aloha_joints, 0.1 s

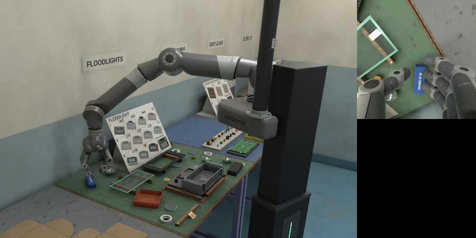R joints -38 81 24 54 -47 59 -29, 521 532 103, 1 0 -100, 24 97 1, 23, tips 0 -24 175, 30 22 178, 0 22 178, -30 22 178. Torso joints 989. Base. Camera -861 1113 830, 76 -57 -31, -59 -81 4
[-0.665, 1.410, 0.411, 0.939, -0.815, 1.023, -0.500, 0.15, 0.000, -0.024, 0.175, 0.030, 0.022, 0.178, 0.000, 0.022, 0.178, -0.030, 0.022, 0.178, 0.989, 0.000, 0.000, 0.000]

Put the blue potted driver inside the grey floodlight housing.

[-0.664, 1.410, 0.411, 0.939, -0.815, 1.025, -0.502, 0.15, 0.000, -0.025, 0.175, 0.030, 0.022, 0.179, 0.000, 0.022, 0.179, -0.030, 0.022, 0.179, 0.989, 0.036, 0.000, 0.000]
